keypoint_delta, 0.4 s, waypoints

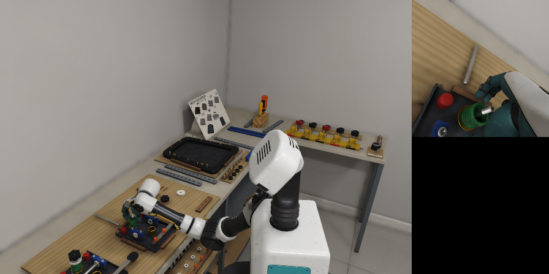R -302 917 1112, 0 100 0, -79 0 61, 56, tips 15 11 124, 24 82 125, 6 82 125, -10 40 63, -22 40 56. Base. Camera 1773, 1 42 91, 100 -2 0

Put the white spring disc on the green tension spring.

R502478504504501497497501502t500499500i500500500m500501500r500500502l500500502 B500500500
